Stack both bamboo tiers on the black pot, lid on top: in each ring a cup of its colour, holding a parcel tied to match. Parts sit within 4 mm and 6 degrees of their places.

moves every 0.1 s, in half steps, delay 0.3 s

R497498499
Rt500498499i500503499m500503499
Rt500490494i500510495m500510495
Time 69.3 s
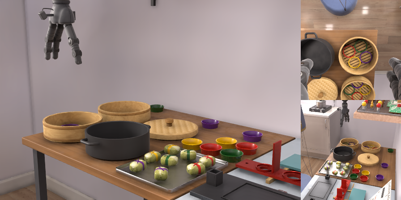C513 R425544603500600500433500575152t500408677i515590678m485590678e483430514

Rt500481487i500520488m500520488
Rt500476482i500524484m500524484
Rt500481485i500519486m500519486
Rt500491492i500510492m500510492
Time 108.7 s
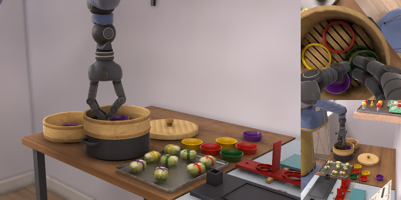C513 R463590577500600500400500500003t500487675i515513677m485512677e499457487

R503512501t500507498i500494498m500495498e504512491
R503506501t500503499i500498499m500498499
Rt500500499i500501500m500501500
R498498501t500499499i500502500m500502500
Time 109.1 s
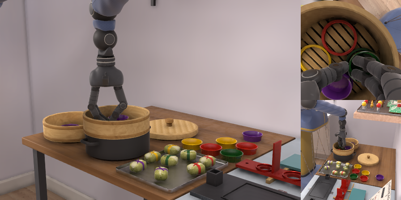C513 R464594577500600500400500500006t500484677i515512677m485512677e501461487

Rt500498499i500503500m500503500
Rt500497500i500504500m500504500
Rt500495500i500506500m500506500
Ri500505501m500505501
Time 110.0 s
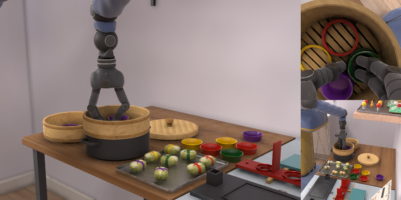C513 R464594577500600500400500500021t500478677i515521678m485521678e501461487

hold
hold
R497496499
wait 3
R498484501
R500468500
R509448499
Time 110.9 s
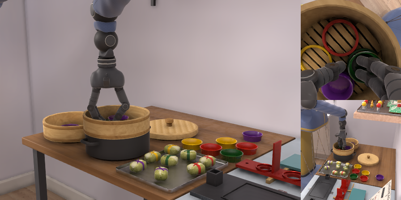C513 R464594577500600500400500500021t500478677i515521678m485521678e501461487

R526438501500498500500e487472463
R561442501500494500500e486476457
R594456498500492500500t500498500i500502500m500502500e487486454
R613470498500492500500
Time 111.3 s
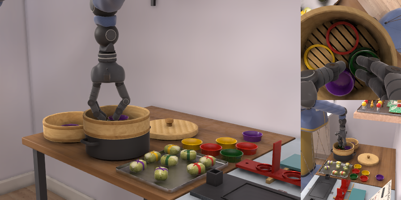C513 R468584577500600500400500499021t500478677i515521678m485521678e498456482

R617482498500490500500
R620490499499490498500
R619498497499490498500e502506499
R617508498499490498500e504506507
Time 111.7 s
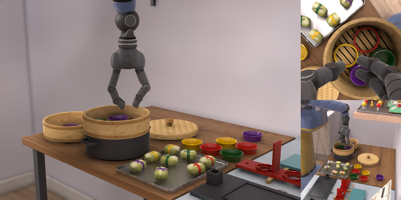C513 R492578576499600501400499492024t500476677i515522678m485522678e496454474

R617518498500490496500e507514517
R616528499500490496500e512520523
R616532499501490497500e513522530
R615534497501490497500e513524534
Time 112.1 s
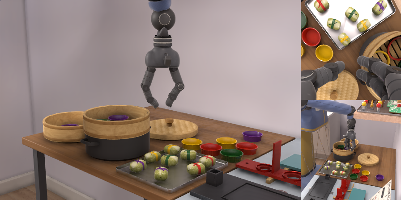C513 R515579575498600500401498485024t500476677i515522678m485523678e497456476

R610538497500490496500e514526543
R611540499500490496500e516530554
R611542499500492496500e516534558
R612544501501492497500e515540565
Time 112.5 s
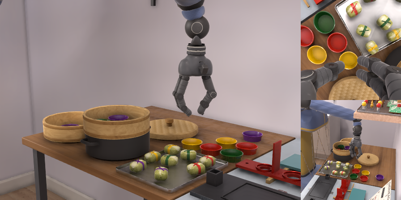C513 R545588574498600500403498477024t500476677i515522678m485523678e500460483

R611544499501490497500
R599540499500490496500e515566561
R585534498500492496500e514582547
R557524499e509564539
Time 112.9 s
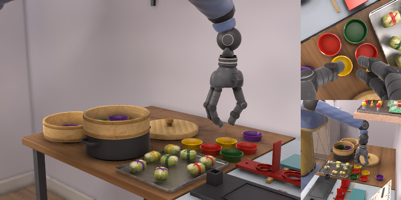C513 R570598574498600500405498470024t500476677i515522678m485523678e503468498

R533514501500498496500
R514504504500498496500
hold
hold
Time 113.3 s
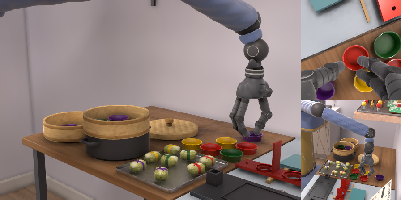C513 R584604573499600500406499467024t500476677i515522678m485523678e505479506

hold
hold
R498508501
R501520502e504536514
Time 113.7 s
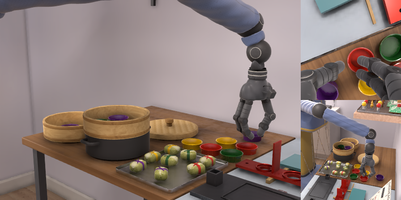C513 R585604573500600500406500466024t500476677i515522678m485523678e505479506

R503530501e505548516
R503536501t500505500i500496500m500496500e503546521
R498530501t500506500i500495500
R496520500t500506500i500495500m500496500
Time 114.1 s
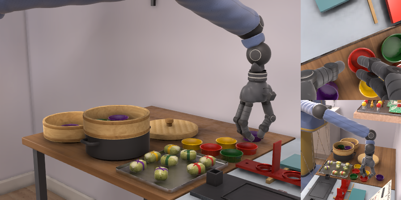C513 R586608574500600500406500466024t500476677i515522678m485523678e506484507

R497508499t500506500i500495500m500495500
R497502499t500506500i500495500
Rt500506500i500495500m500495500
Rt500502499i500498499m500499500
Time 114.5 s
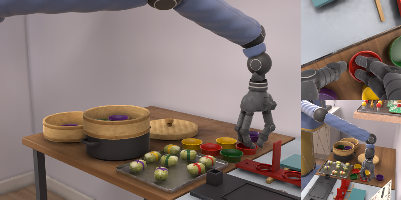C513 R586614574500600500406500466014t500482677i515518678m485519678e506488508

Rt500506497i500495498m500496498
Rt500510494i500492496m500492496
R497496499t500512494i500491496m500491496
R496482500t500511495
R496464500i500491497
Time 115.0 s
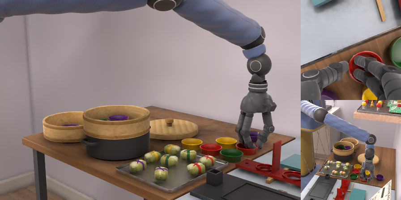C513 R587615574500600500406500466008t500485677i515515678m485516678e506488508

R496432500500498500500
R487406501500496500500i500491497
R458398504500492500500
R428406503500486500500
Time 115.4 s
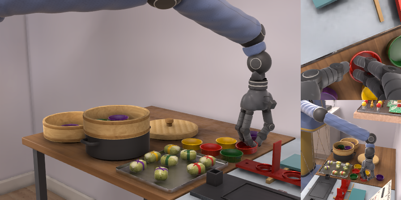C513 R586610574500600500406500466004t500488675i515514678m485515677e506484506

R404422503500478500500
R389438505498474501500e488458444
R380450506498472504500e488464452
R377456508498472504500e488472456
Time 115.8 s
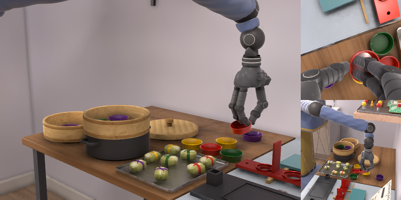C513 R576589574501600501409501458004t500488675i515514678m485515677e503471493

R376460506499472503500e489480458
R375462505499470503500t500508497m500491497e488480460
R373466506499468503500e490482471
R372470504499468503500e490484476
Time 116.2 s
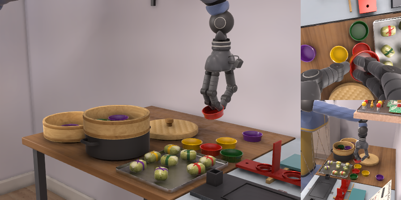C513 R550579576502600500420501440004t500488675i515514678m485515677e500463480

R371474502499468503500e492490479
R370480500498466504500e494490482
R370490496498460504500e495492487
R372498492499458503500e494490490
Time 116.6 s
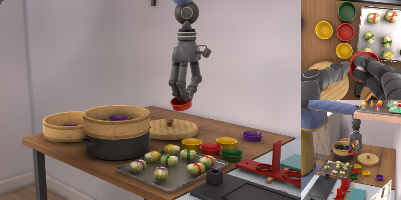C513 R523572576502600500437502422004t500488675i515514678m485515677e497458473

R374512487499454503500e491474496
R378524482498450504500e495478499
R394528479498454504500e500500500
R414526481499462503500e502512496
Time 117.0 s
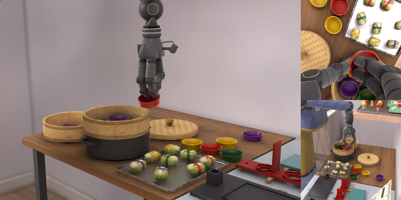C513 R495570575502600501463501407004t500488675i515514678m485515678e495453471

R441520486499472503500e504512495
R463512492499482503500t500507498i500490496e503512498
R479504496e501508495
Re500506493
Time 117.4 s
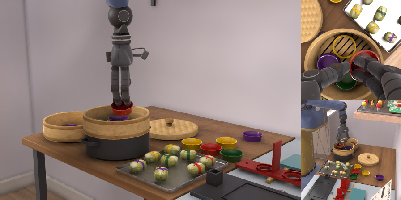C513 R474577571501600500494500400004t500488675i515514678m485515678e496453472

hold
hold
R499512498
R500528496
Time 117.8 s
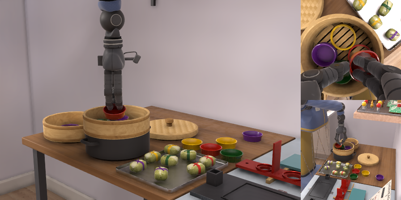C513 R471578570500600500499500400004t500488676i515514678m485515677e496454472

R499538494
R499542494500500500500
R497538495e507522496
R497530495
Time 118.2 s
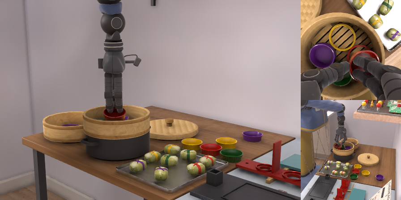C513 R471582569500600500499500400004t500488676i515514678m485515677e497457473

R497520499500500500500
R496518505
R497516507
R497512507t500508497i500494498m500495498
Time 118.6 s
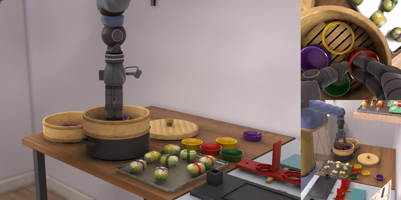C513 R471591568500600500499500400005t500487676i515513678m485514677e498461474

R497506507t500503499i500498499m500498499
R499500505t500500499i500501500m500501500
R499498505t500498499i500502500m500502500
Rt500497499i500503500m500503500
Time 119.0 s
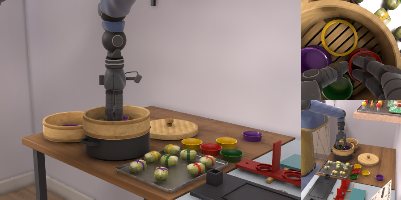C513 R471594569499600499499499400006t500485677i515513677m485514677e499463477

Rt500496500i500504500m500504500
Rt500494500i500507500m500507500
Rt500496500i500507501m500506501
Ri500503501m500502501
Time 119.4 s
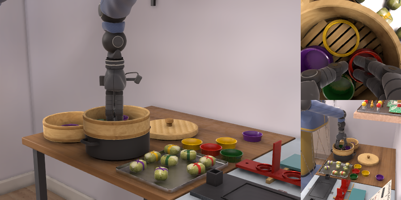C513 R471594570499600500499500400012t500482676i515516677m485517677e499463477

R497494502
R497482502
R498466501m500499500
R508444502e488472479
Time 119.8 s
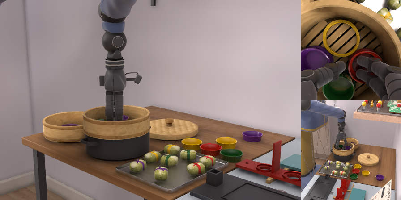C513 R471594570499600500499500400022t500478677i515522678m485522678e499463477

R526430505e484464477
R562436514500498500500e487474482
R596452525t500498500i500501500m500501500e494486490
R612474529e500496504
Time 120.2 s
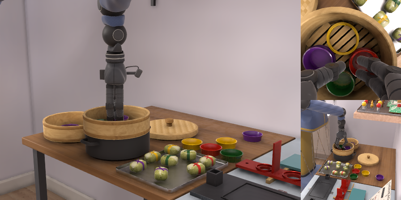C513 R473585571500600500499500400021t500478677i515521678m485521678e497456473

R620490529t500499500e505502516
R620504529499498498500e509510527
R617516528e513516537
R612530529e515520545
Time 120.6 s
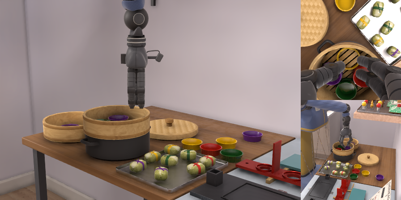C513 R499577577499600500500500400024t500476677i515522678m485522678e496454475

R612540529e516526551
R611548530501502495500e518532557
R609550531e517536564
R608552529e516538570
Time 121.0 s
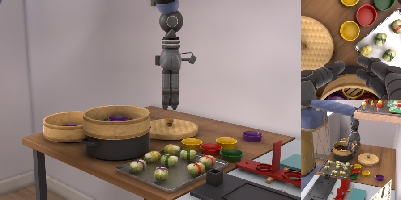C513 R525583583498600500501500400024t500476677i515522678m485522678e499458485

R607554527e516550570
R597550526e517570560
R585546522501502497500e513568557
R560534515
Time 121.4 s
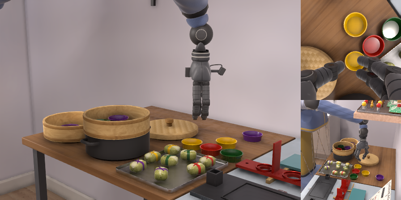C513 R547594588499600500500500400024t500476677i515522678m485522678e503465500

R535518512
R512506505
hold
hold
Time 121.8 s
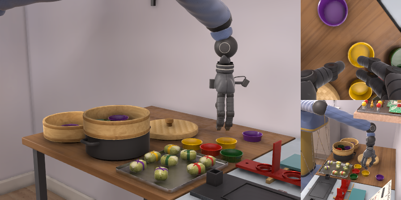C513 R564603592499600500499500400024t500476677i515522678m485522678e505475510

hold
R497510502
R497524502
R498534501e505540509
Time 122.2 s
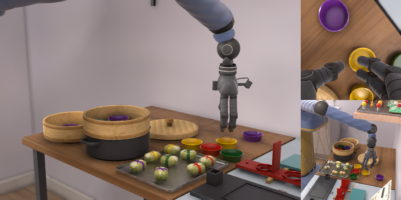C513 R565603593500600500499500400024t500476677i515522678m485522678e505475510

R498538501t500504500i500495500m500495500e506550506
R497532499t500505500i500494500e505546504
R496522500t500505500i500494500m500495500e502530508
R497510502t500505500i500494500m500494500
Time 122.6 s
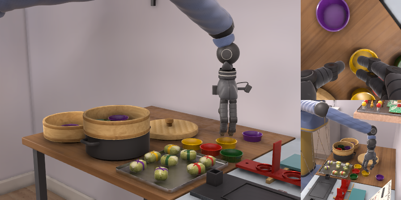C513 R565610593500600500500500400024t500476677i515522678m485522678e505481510

Rt500505500i500494500m500495500
R497498499t500505500i500494500m500494500
Rt500500499i500494500m500499500
Rt500503499i500497499m500497499
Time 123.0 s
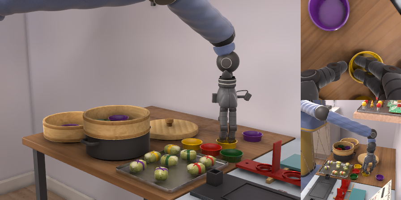C513 R565615593500600500500500400010t500483677i515515679m485515678e506484511

Rt500508497i500495497m500495497
Rt500513495i500492496m500492496
Rt500513495i500491496m500491497
hold
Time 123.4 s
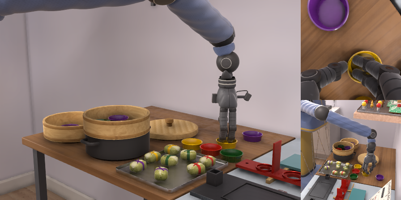C513 R565615593500600500499500400006t500484677i515512678m485513678e506484511

R497484499
R496466500
R491436501m500491496
R483414499500496500500
R455408494500486500500
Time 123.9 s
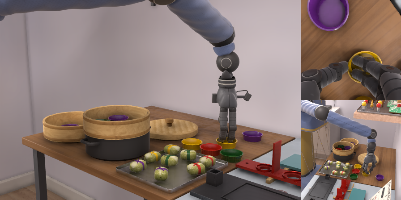C513 R565612593500600500499500400004t500486676i515512678m485513678e506482510

R422416490500476500500
R400428485500470500500
R389440485498466501500e489458451
R383450483498462501500e489462458
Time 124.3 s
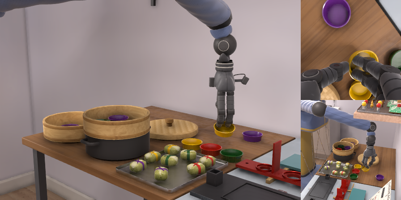C513 R555593592501600501510500400003t500487676i515512678m485513678e504471500

R381454484498462501500e489470458
R379458484499460503500e489476462
R379458484498460504500t500508497i500490496m500490496e490476467
R379460484498458504500e490478471
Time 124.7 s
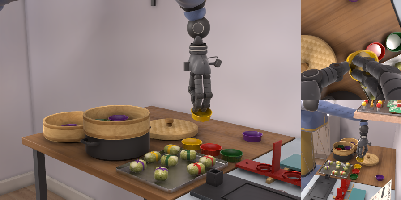C513 R534583589502600501533500406003t500487676i515512678m485513678e501462488

R379464484498456501500e490480476
R378470482498452501500e489480478
R381474480498446504500e491482485
R397492480498438504500e496492489
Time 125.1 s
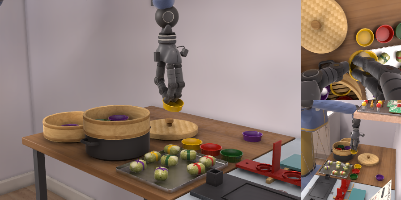C513 R508574585502600501561500420003t500487676i515512678m485513678e498456480

R416510480498434504500e500502493
R443526483497436502500e504512495
R466532485498442501500e504518495
R480526491499456503500e505518492
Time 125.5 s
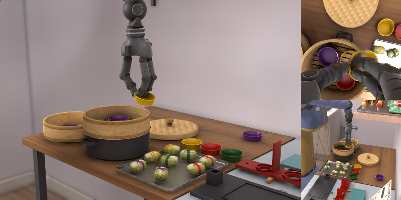C513 R482572580501600500591499459003t500487676i515512678m485513678e497453478

R491516493501474502500e502512492
R495506496500488500500e501510495
hold
R497496502
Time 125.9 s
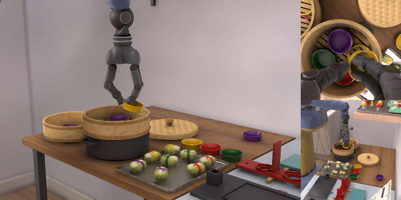C513 R478577577500600500600500490003t500487676i515512678m485513678e497455478

hold
R498500501
R502512499
R503524498
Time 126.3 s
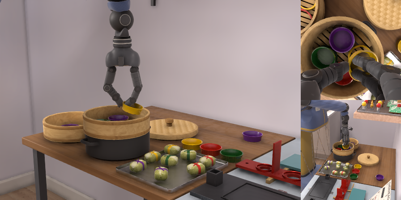C513 R478578577500600500600500493003t500487676i515512678m485513678e498456478

R506536499
R509540499
R506534499500500500500e506522499
R500528500e504516500
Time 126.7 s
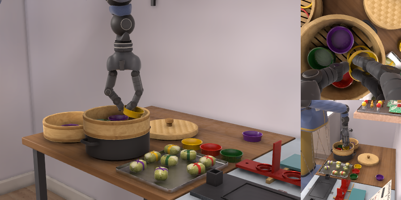C513 R479584577500600500600500493003t500487676i515512678m485513678e499459478

R497520502e504514500
R494518501e504514500
R491516501
R491512501t500507497i500493497m500493497
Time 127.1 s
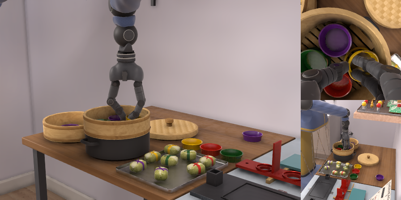C513 R480591577500600500600500493004t500486676i515512678m485512678e500462480

R491504501t500503499i500498499m500498499
Rt500500499i500501500m500501500
R494498501t500499499i500503500m500502500
R494498501t500498499i500504500m500503500
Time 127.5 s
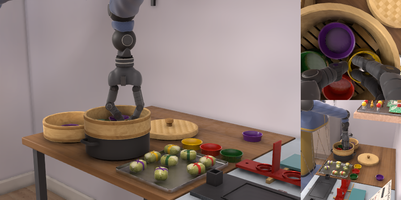C513 R479594577500600500600500493006t500484677i515512678m485512678e500464481

Rt500497500i500504500m500504500
Rt500494500i500508500m500508500
Rt500496500i500506500m500506500
hold
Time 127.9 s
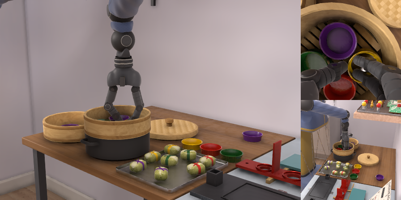C513 R478594577500600500600500493011t500482676i515515678m485515678e500464481

R498494501i500501500m500501500
R497482499
R497468499500502500500
R501450497500508500500
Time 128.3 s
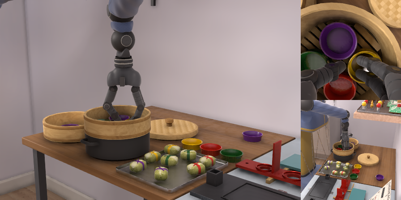C513 R478593577500600500600500493021t500478676i515521678m485521678e500464481

R507440491500518500500e488476472
R521444481500538500500e486480457
R532454472500558500500t500495500i500505500m500504500e487494450
R538468466500570500500t500487500i500513500m500513500e487504447
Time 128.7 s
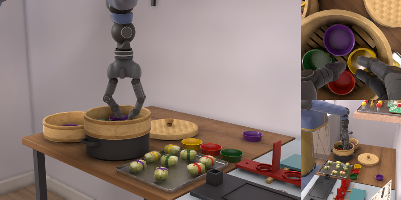C513 R480583575500600501598500482021t500478676i515521678m485521678e498459477

R540478465498574501500t500484500i500515500m500516500e490510452
R542484466498574501500m500512500e491514454
R541488467500574500500i500506500e490516452
R537494464500574500500e490516455
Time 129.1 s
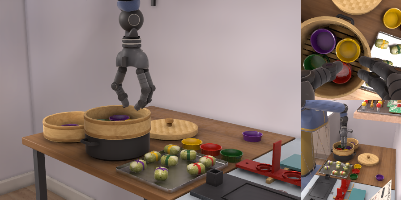C513 R488577569500600500580500440043t500466676i515532678m485532678e495459466

R533500466499574498500
R532508467499574498500
R527516468500574500500
R521532469500574500500e495528473
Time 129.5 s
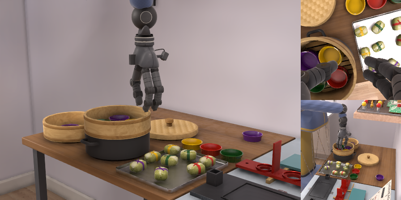C513 R498576560500600501527501404054t500461676i515537678m485537678e493462457

R511546472499574498500
R502562476499574498500
R493574476500570500500
R489572481500562500500e503540489
